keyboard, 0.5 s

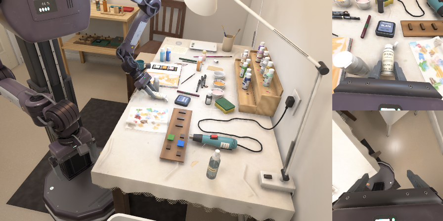R -257 604 472, 0 100 0, -66 0 -75, 110. L -33 717 1066, 66 72 -21, -30 1 -95, 33. Base. Camera 1491, 3 61 79, 100 -5 0

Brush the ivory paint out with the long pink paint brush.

L> f3 z12
